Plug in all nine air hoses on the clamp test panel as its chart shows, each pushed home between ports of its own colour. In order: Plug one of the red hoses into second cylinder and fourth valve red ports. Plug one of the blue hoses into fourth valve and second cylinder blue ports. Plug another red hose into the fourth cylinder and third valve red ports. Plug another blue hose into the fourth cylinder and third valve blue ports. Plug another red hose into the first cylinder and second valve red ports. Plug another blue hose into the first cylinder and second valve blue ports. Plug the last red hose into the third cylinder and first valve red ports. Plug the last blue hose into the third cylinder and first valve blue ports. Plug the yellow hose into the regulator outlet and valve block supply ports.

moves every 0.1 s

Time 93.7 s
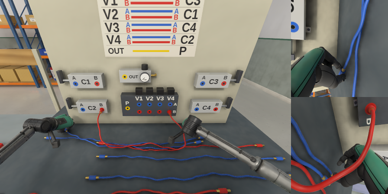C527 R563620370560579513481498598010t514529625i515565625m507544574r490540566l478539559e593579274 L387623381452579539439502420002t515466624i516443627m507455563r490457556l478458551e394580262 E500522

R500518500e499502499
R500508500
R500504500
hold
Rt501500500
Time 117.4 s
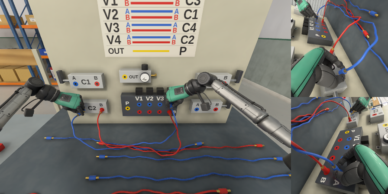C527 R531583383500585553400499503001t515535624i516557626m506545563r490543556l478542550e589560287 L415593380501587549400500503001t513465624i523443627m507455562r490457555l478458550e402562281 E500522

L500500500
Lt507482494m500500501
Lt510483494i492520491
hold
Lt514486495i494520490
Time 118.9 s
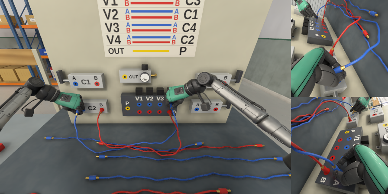C527 R531583383500585553400499503001t515535624i516557626m506545563r490543556l478542550e589560286 L415593380501587549400500503000t520460623i517451625m507455563r490457555l478458551e402562281 E500522

Lt499484494i503515493
Lt499486495i503514494
hold
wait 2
R500500502
R501501504501500499500 Lt500485495
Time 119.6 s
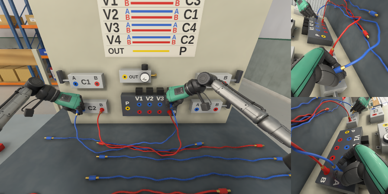C527 R531584383500585553400499503001t515535624i516557626m506545563r490543556l478542550e589560287 L415593380501587549400500503000t520460623i517451625m507455563r490457555l478458551e402562281 E500522

R501501506 Lt500485494
R501501507
Li503515494
hold
Li503516493
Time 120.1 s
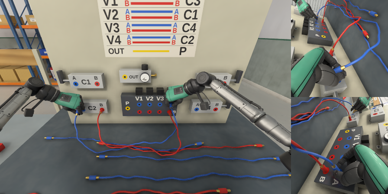C527 R531584384501585553400500502001t516535624i516557626m506545563r490543556l478542550e588560288 L415593381501587549400500503000t520460623i517450625m507455563r490457555l478458551e402562281 E500522

Lt500484494
Rt504527488i506472486
R501501501t501510497i502490497
R501501500t500499500i500501500
Rt500499500i500501500 Lt501484494
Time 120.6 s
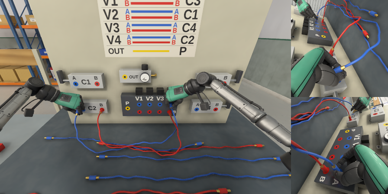C527 R531584384501584554400500503003t516534624i516558626m506545563r490543556l478542550e588560287 L415593381501587549400500503000t520460623i517451625m507455563r490457555l478458551e402562281 E500522

Rt500499500i499501500
R500500500t500498499i500501499
R500500499t500495500i499506499m500499502r500499501l500499501
R500501494501499500500t499494500i499507499m500501504r500500503l501497503
R501503489502498501500t499497501i499505500m500500505r500499505l500498504
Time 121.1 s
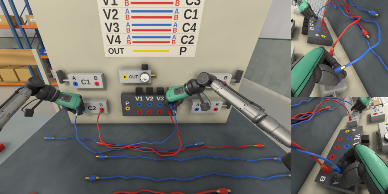C527 R532584383501584554400500502011t516529624i515564625m506545565r490543557l478541551e589561286 L415593380501587549400500503000t521460624i517451625m507455563r490457555l478458551e402562281 E500522

R501503487502497501500i500501500m500497505r500497505l501498506
R501503487t500501500m500498505r500498506
R500501492501499500500t500501500i500498500m500500505l501500504
Rl500500502
R500500500m500500502r500500502l500500502
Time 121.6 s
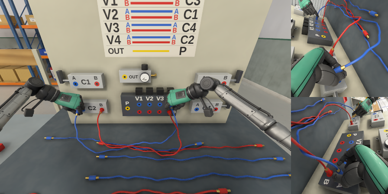C527 R532585379499583556400499499011t515529624i515565626m506544572r490541564l479539558e594563283 L415593380501587549400500503000t521460624i517451625m507455563r490457555l478458551e402562281 E500522

Rm500500502
hold
hold
R500498500t500501500i500497500
R500497500t500505500i501494500
hold
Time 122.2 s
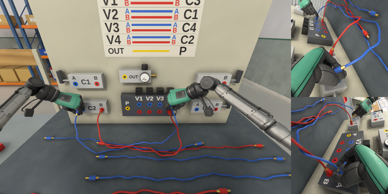C527 R532585379499583556400499499008t515530624i515562626m506544574r490540566l478539559e593563283 L415593380501587549400500503000t521460624i517451625m507455563r490457555l478458551e402562281 E500522

R500499500t500505500i501494500 Li503515494
Rt500504500i501494500
Rt499504500i500494500
R500499500t500504500i501494500 Lt501483493
R499499501t500501500i500497499 Lt501482493
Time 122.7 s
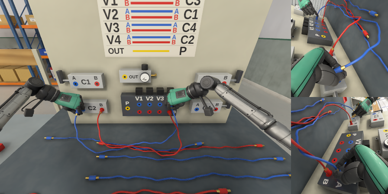C527 R532584379499583556400499499000t515535625i516556627m506544574r490540566l478539559e593563283 L415593380501587549400500503000t521460624i517451625m507455563r490457555l478458551e402562281 E500522

R501500505t501516495i503482494m500500499r500500499l501500499
R502501509t503530487i506470485m500500497r500500497l501500497e496495504
R503501510t504538480i508461477
R504501512t504538480m500500497r500500497
R504502514m500500497r500500497l501500498
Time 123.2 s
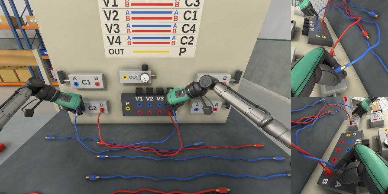C527 R532584381498583555400499499000t517537625i517553626m506544571r490540563l479539557e592561286 L415592381501587549400500503000t521460624i517451625m507455563r490457555l478458551e402562282 E500522

R505502516t503538480m500500497l501501498
Ri508462476m500500497r500500497l500500498
Rm500500497l500500498
Rt503535482i507464479m500500497r500501497l500500498
R504503515t502532485i506467482m500500497l500501498
Rt502533484i506466481m500501498
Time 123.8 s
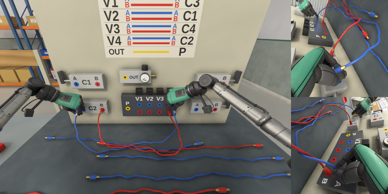C527 R532584382498584555400499498000t517537624i517553626m507544565r490541558l479540553e591561287 L415592381501587549400500503000t521460624i517451625m507455563r490457555l478458551e402562283 E500522

R504504515t502534483i506465480m500501498r500501499l500501499
R504505515t503535482i507464479l500501499
hold
R503504515t503537481i507462477r499501499
R504503515
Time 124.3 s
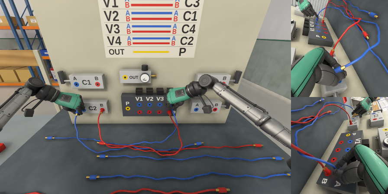C527 R532584382498584555400499498000t517537624i517553626m507545563r490542557l478541552e591561287 L415592381501587549400500503000t521460624i517451625m507455563r490457555l478458551e402562283 E500522

Rt503538480i507461476
R506503515
R506504515
R505504514
R504504514
hold
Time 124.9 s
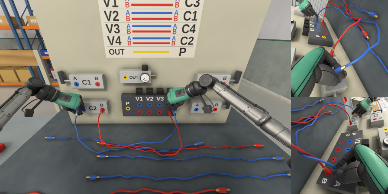C527 R532584382498584555400499498000t517537624i517553626m507545563r490542557l478541551e591561287 L415592381501587549400500503000t521460624i517451625m507455563r490457555l478458551e402562283 E500522

hold
R504505515
hold
R504505515
R503504515 Lt502482493i503515494
R504504515
R505503515
R506504515
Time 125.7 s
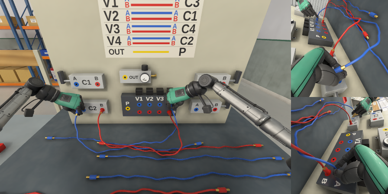C527 R532584382498584555400499498000t517537624i517553626m507545563r490542557l478541551e591561287 L415592381501587549400500503000t522460624i517451625m507455563r490457555l478458551e402562283 E500522

hold
hold
R505504515
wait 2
R503504508
R501503502
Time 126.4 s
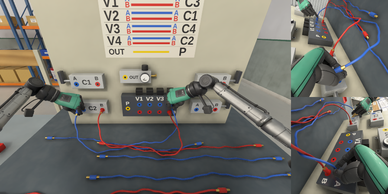C527 R532584381498583556400499499000t517537624i517553626m507545563r490542557l478541551e592561286 L415592381501587549400500503000t522460624i517451625m507455563r490457555l478458551e402562282 E500522

R500503499
R500502496
R500501496
hold
hold
R500501499t504537481i508461477m500500499r500501499
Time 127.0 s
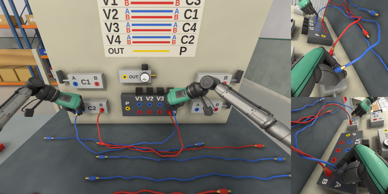C527 R532584379499583556400499499000t516537624i516554626m507545563r490542557l478541551e594562283 L415593380501587549400500503000t522460624i517451625m507455563r490457555l478458551e402562281 E500522

R500501500t502527487i505472485m500500502r500500501l500500501
Rt500508497i501493496m500499507r501497503l501497503
Rt499493500i499511500m500500508r501497507l500499504
Rt499491500i498511499m500500506r500499508l500499504
Rt500490500i499511499m500501503r500500506l500500503
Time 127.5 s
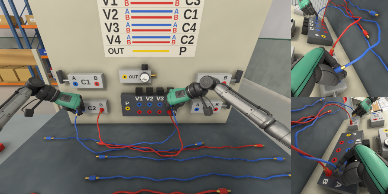C527 R531584379499583556400499499001t515535624i516558626m507544570r491540561l478539555e593562284 L415593380501587549400500503000t522460624i517451625m507455563r490457555l478458551e402562281 E500522

R501501498t500494500i500505499m500500502
R501502498t500499500i500501500l501500502
R501502498m500499501
Rm500499501l500500502
hold
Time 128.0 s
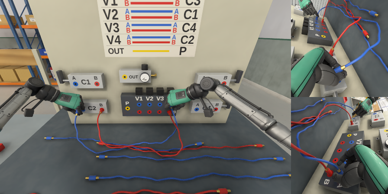C527 R532585379499583556400499499011t515529624i515565625m507544573r490540566l478539559e594563283 L415593380501587549400500503000t522460624i517451625m507455563r490457555l478458551e402562281 E500522

Rm500500501
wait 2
R500498500t500504500i500496500
R500497501
Rt500504500i500496500
Rt500504500i501496500
Rt500504500i501496500
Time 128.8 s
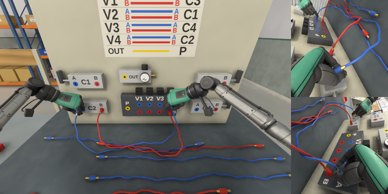C527 R532585379499583556400499499005t515533624i515561625m507544574r490540566l478539559e594562283 L415593380501587549400500503000t522460624i517451625m507455563r490457555l478458551e402562281 E500522

Rt500504500i501496500
R500499500t500504500i500496500
R500499501t500504500i500496500
R500499504t500501500i500499500
R501500508t501515495i502485495m500500499r500500499l501500499
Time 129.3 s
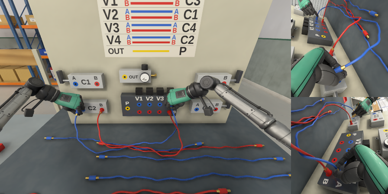C527 R532584379499583556400499499000t516537625i516557626m507544574r490540566l478539559e593562284 L415593381501587549400500503000t522460624i517451625m507455563r490457555l478458551e402562281 E500522

R502501510t502529487i505472486m500500497r500500497l501500497
R503501509t504537480i508464479
R504501512m500500497r500500497
R504502513m500500497r500500497l501500498
R504502513m500500497l501501498
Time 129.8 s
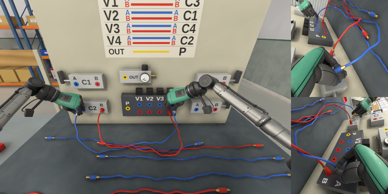C527 R532585382498583555400499498000t518539624i517556626m507544570r491540562l479539556e591562287 L415592381501587549400500503000t522460624i517451625m507455563r490457555l478458551e402562282 E500522

Rm500500497r500500497l500501498
Rm500500497r500500497l500500498
hold
Ri507464479m500500497r499501498l500501498
R503502507
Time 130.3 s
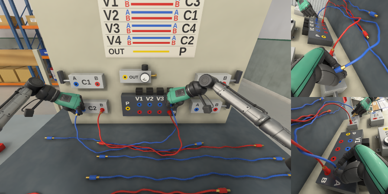C527 R532584383498583555400499498000t518539624i517556626m507544566r491540558l479540553e591562287 L415592381501587549400500503000t522460624i517451625m507455563r490457555l478458551e402562282 E500522

R502502502
R501502499m500501498r500501499l500501499
R500501497
R500501496
Rr500501499
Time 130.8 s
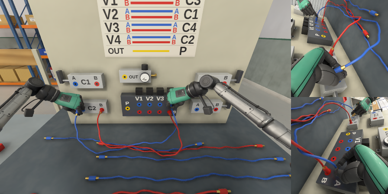C527 R532584381499583556400499499000t516540624i516556626m507545563r490541557l478542551e592562284 L415593380501587549400500503000t522460624i517451625m507455563r490457555l478458551e402562281 E500522

Lt501481492i503514494
hold
Rr500501500
Rt504530485i507468482m500500501 L500499496
R500501499t502514494i503484492m500498504r500498502l500499501 L500499491
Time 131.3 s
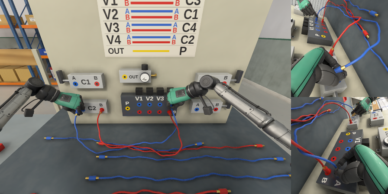C527 R532584381499583556400499500000t515540624i516556626m507545563r490542556l478542551e592562284 L415593380501587549400500503000t522460624i517451625m507455563r490457555l478458551e402562280 E500522

R500499498t500495500i500503499m499499506r500498505l500499505 L498500483500499501500
R500495495t500489501i499508500m499499509r500499505l501498507 L496500476500496501500
R501488492t500489501i499509500r500500504 L495501475501491500500
R503481490m500500505l500499504 L496501477502486500500e472509463
R506477487500502500500t500497500i500503500r500500502 L495502479502483501500t501478491i503515494
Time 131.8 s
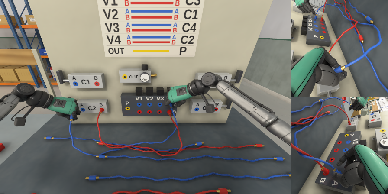C527 R532580378499583556400499499011t515529625i515565625m506544573r490541562l479539558e594561283 L413593369494587550400498491000t522461624i517451625m507455563r490457555l478458551e390568266 E500522

R510475484500506500500r500500502e517489491 L494504480501482501500t501480492i503513495
R514477481500509500500t500501500 L493504482501481501500
R518481478500511500500r500500502l501500500 L492504482502481501500i501515494
R520485477500511499500r500500502 L490505483502482501500i495518491
R522488477500511499500 L488505485502482501500
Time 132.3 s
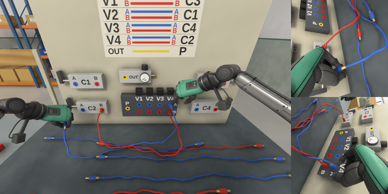C527 R539570369507582556401499513011t515529625i516565625m506544574r490540565l479539559e605557276 L409596360477585548408497461000t523460624i522451625m507455563r490457555l478458551e379566249 E500522

R523491477500512500500 L487506486502481501500t501477490i501519491
R524493476500512500500 L487506487502481501500t502474488i504521490
R523493476500512499500 L487507488502481501500t502473487i504522489
R523493476500512499500 L486507489502481501500i505524488
R523492476500512499500 L486509490502481501500
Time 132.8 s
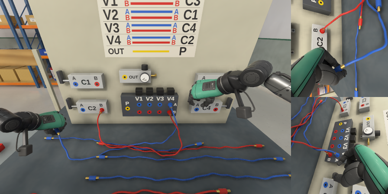C527 R553565355521582554407500537011t515529625i516565625m506544574r490540566l479539559e616553263 L401600352459583539429498430000t522458623i517450625m507455563r490457555l478458551e374559239 E500522

R523491476500511499500 L487511490502481501500
R522490476501511500500 L488512491502481501500t501473486i505526486
R521489476501512500500 L488513492502481501500t501470484i506529484
R521488476500512499500 L490515493502482501500t502467481i507532481
R521487476500512499500 L491517494501481501500t502466480i508533480
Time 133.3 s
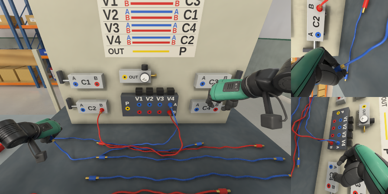C527 R564560344532580550416500554011t515529625i516565625m506544574r490540566l479539559e624547249 L394605348448581527454500411000t523457623i517451625m507455563r490457555l478458551e374560237 E500522

R522487477500512500500 L493518495501481501500
R523487478500512500500 L494520496502481501500
R523488478500512499500 L496521497502484501500
R523489478500512499500 L497521498501489501500t500467481
R521491480500511500500 L498519498500494501500
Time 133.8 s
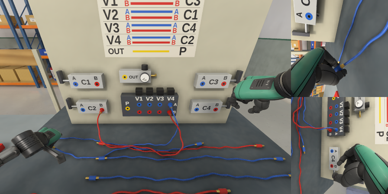C527 R577553331543580543429500571011t515529625i516565625m506544574r490540566l479539559e627540235 L391615345441580512483502401000t524457623i517451625m507455563r490457555l478458551e379571239 E500522

R516493482500509500500 L499517499t500471484i507530483
R509496484500506499500 L500512499t499474486i505527486
R504498488500504499500 L501506500t498481491i504519491m500499499l500500499
R502499493500503500500 Lt498485494i503516494
R501500497 Lt498484494m500500499
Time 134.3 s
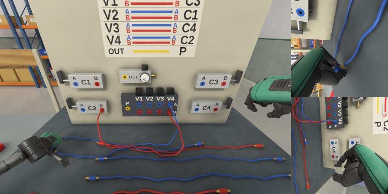C527 R583551323548579537439500579011t515529625i516565625m506544574r490540566l479539559e628536226 L390622345440579510486502401000t523458623i517450625m507454562r490457555l478458550e380574239 E500522

Ll501500500
hold
hold
Lt499488496i502511496
Lt500497499i501503499
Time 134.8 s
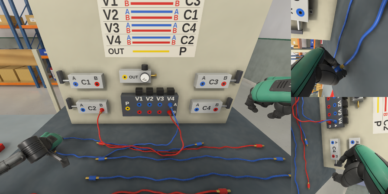C527 R583551323549579537440500580011t515529625i516565625m506544574r490540566l479539559e628536226 L390622345440579510486502401000t522458623i517449625m507455562r490457555l478458550e380574239 E500522

Lt500501500i500500499
Lt500501500i500499500
Lt500501499
Lt500501499i500496500
Lt498505500i498488501m500501503r500501502l500501501
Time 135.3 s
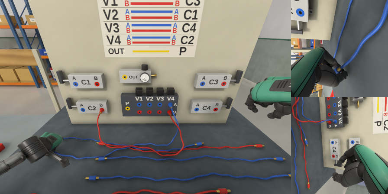C527 R583551323549579537440500580011t515529625i516565625m506544574r490540566l479539559e628536226 L390622345440579510486502401000t523462624i517450625m507455562r490457555l478458550e380574239 E500522

Lt495514500i498481500m500501506r500501504l501503503
Lt494514501i498482500m499500507r500502507l500502504
Lt495510500i499491499r500500505l501501506
Lt497502500m499500504r500500502l501500505
Lt498498500r500500502
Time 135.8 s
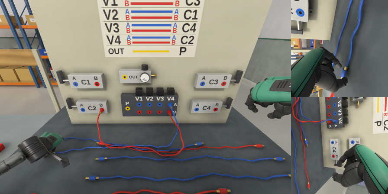C527 R583551323548579537440500580011t515529625i516565625m506544574r490540566l479539559e628536226 L390622345440579510486502401017t516476624i515432625m506455569r490458562l479460557e380574239 E500522

Lm500500502r500500502l500501502
Lm500500502l500500502
Lm500500502r500500502
Lm500500502
Lm500500502r500501501
L500498500r500501501
L500494500
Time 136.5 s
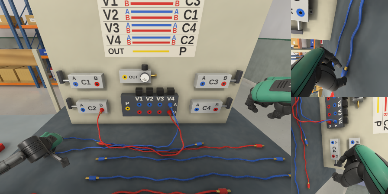C527 R583551323548579537440500580011t515529625i516565625m506544574r490540566l479539559e628536226 L390621345440579510486502401015t515474624i515432625m506456574r490459565l479461559e380574239 E500522

L500486500m500500501r500501501
L500478500
L500473500
L500473500
L500483500
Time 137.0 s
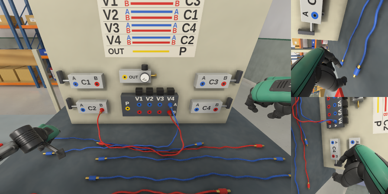C527 R583551323549579537440500580011t515529625i516565625m506544574r490540566l479539559e628536226 L390611345440579510486502401015t515474624i515432625m506456574r490460566l479461559e378570240 E500522

hold
L500499500
hold
L500500500500499500500t500498500i500502500
L500500500500495500500t500496499i500504499
L500501500500492500500t501488497i502512497m500500497r500500498l500500498
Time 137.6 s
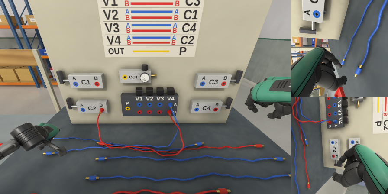C527 R583551323549579537440500580011t515529625i516565625m506544574r490540566l479539559e628536226 L390609345440579507491502400011t515471624i515434625m506456574r490460566l479461559e379570241 E500522

L500501501500490500500t500499500i500501500m500501500r500499500l500501500
L500500501500489500500t500493499i501506499m500500499r500500498l500500499
L500500501500490500500t499506502i499494502m500500502r500500501l500500501
L500500500500493500500i499496501
hold
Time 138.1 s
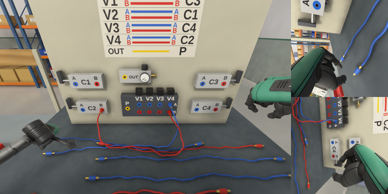C527 R583551323549579537440500580011t515529625i516565625m506544574r490540566l479539559e628536226 L390610345440580498507502400010t515471624i515435625m506457574r490460566l478461559e383576245 E500522

hold
L501501500
L502510500500499501500
L502521499500497501500
L501528499500497500500
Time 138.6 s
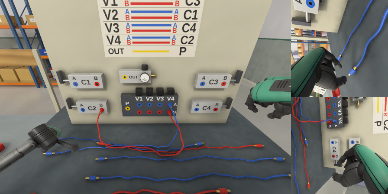C527 R583551323548579537440500580011t515529625i516565625m506544574r490540566l479539559e628536226 L390615344439579496509502400012t515472625i515434625m506456574r490460566l478461559e384578246 E500522

L500529499500498500500
L500522499
L500512500
L500505500
hold
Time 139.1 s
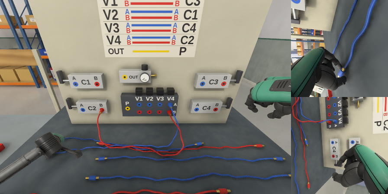C527 R583551323548579537440500580011t515529625i516565625m506544574r490540566l479539559e628536226 L391623344439579495511502401011t514472624i515434625m506456574r490460566l478461559e386581246 E500522

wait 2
L500502500t501494500i500504500
L500503500
Li500504500e498498501
Lt502494500i501505500
Lt502495500i501506500
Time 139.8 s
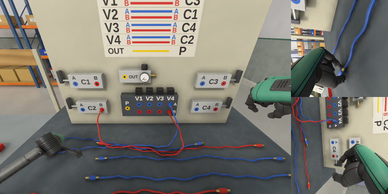C527 R583551323548579537440500580011t515529625i516565625m506544574r490540566l479539559e628536226 L391623345439579496511503401006t513467625i515436626m506457574r490460566l478461559e385581246 E500522

Lt502494500i501507500
L500503499t502499499
Lt502489496i502512496m500500499r500500499l501500499
Lt503480492i504522491m500500497r500500497l501500497
Lt504473488i506529486
